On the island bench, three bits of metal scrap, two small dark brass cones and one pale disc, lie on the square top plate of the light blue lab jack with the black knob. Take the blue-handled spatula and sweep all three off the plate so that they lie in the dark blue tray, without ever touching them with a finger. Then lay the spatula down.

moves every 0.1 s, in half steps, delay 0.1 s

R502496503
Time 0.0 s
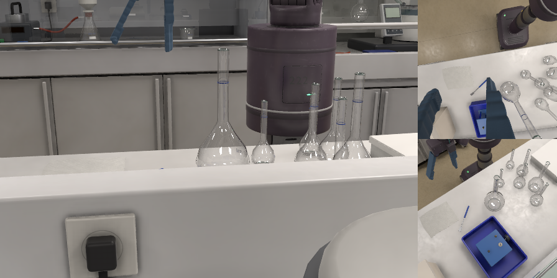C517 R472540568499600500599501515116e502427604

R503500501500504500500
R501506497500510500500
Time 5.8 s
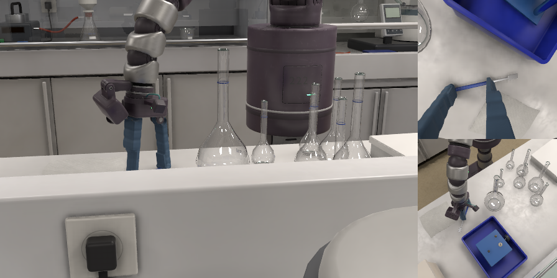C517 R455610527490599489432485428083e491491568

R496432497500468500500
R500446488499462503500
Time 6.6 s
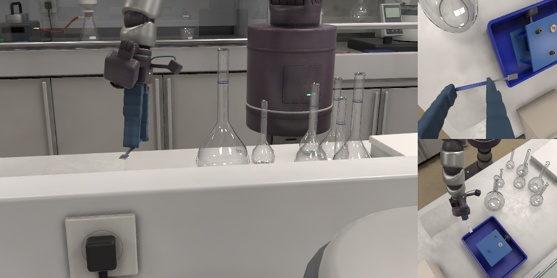C517 R457587516493597477502477403083e491474571

R517460440487414521500e495500503
R518464442486416524500e491508508
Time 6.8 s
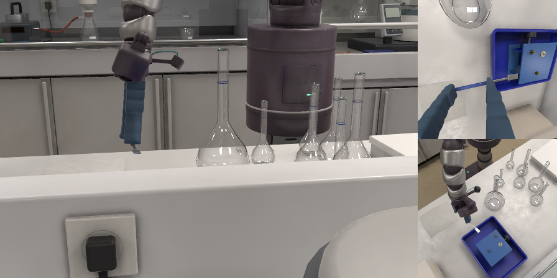C517 R458583509495596471535475410083e492473570

R519468444484416525500e491512508
R519468439482416526500e488518507
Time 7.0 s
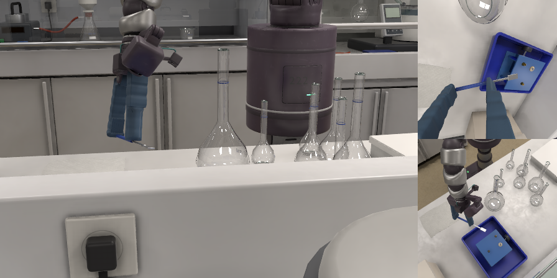C517 R459580503496594466563477426083e491474570

R517468440483418530500e486524508
R517470440482418533500
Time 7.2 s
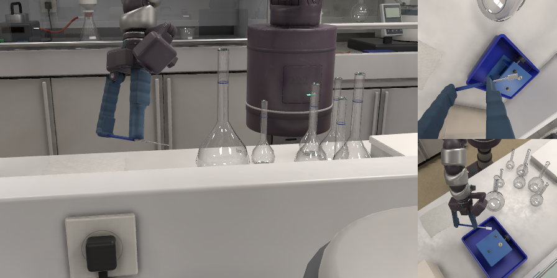C517 R461577496498592461585481451083e491475570

R517468436478420535500
R519472439477422536500
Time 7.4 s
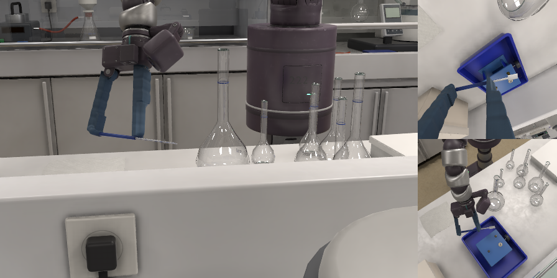C517 R463574490500590456598491481083e490478571

R519472439476422539500
R517472440476424543500
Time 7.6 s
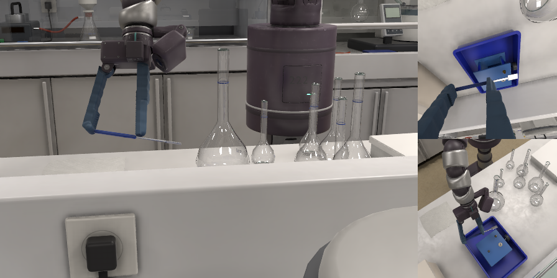C517 R465571483502587451599504510083e489483572

R513472438474426544500
R513476442475428546500e497538483
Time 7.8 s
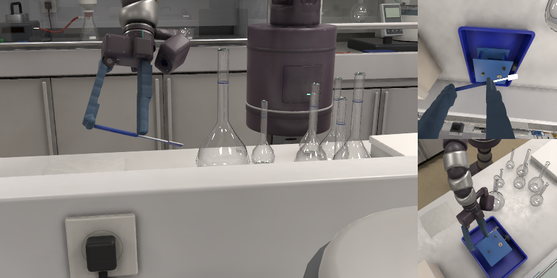C517 R467569476504584445590521538083e488491572

R513480442475430549500
R512476443477434552500e508518473
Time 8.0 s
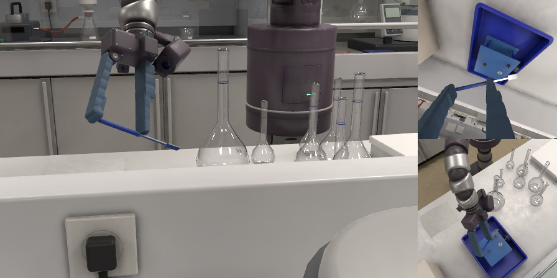C517 R469567469507579440571538559083e488497570

R513478442477438552500e512504468
R513482449479446548500
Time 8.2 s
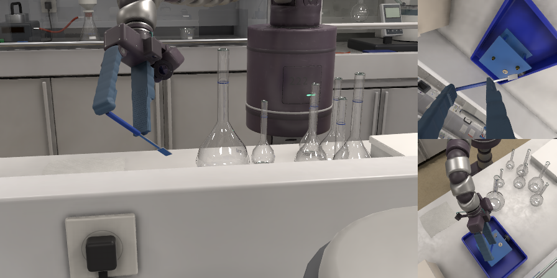C517 R470564462509575435545555570083e488501567

R512486456482456542500e518534474
R508488466484464537500e517522477
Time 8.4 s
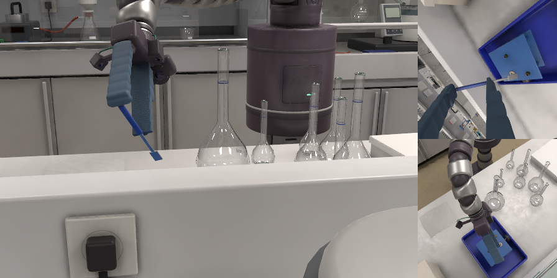C517 R472562457510572431520566572083e490504564

R504490479490476526500
R505494488493486516500
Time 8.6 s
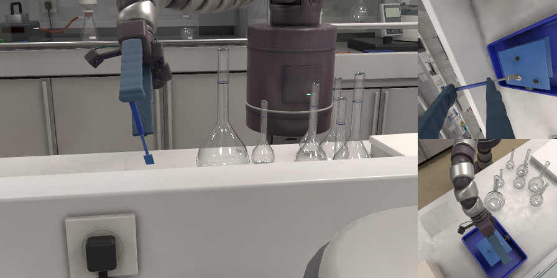C517 R472561452511569428500572569083e491505561

R503494496
R504496503499500503500
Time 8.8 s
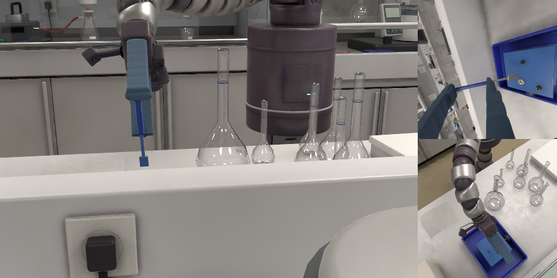C517 R473561450511568427491574567083e492506560

hold
hold
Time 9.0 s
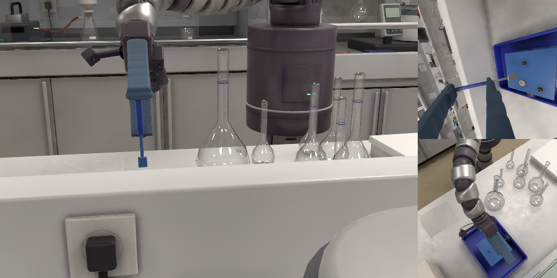C517 R472561450511568427490574567083e492506560

R498496501497502499500e500476496
R488498500493504499500e496456500
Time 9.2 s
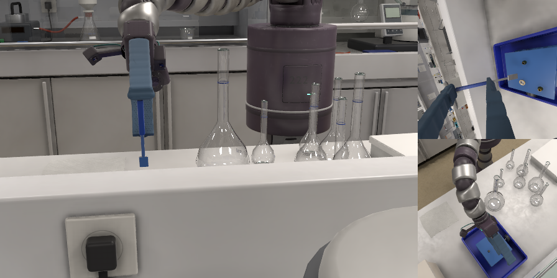C517 R473561450511568427490574567083e493506560

R475496496487510501500e492470507
R465500495484516500500
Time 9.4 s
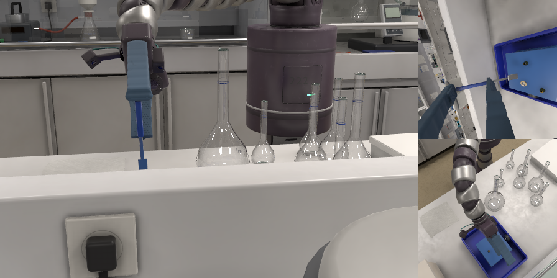C517 R472561449511565425492576565083e492502560

R469510494484514500500
R474516499487512501500
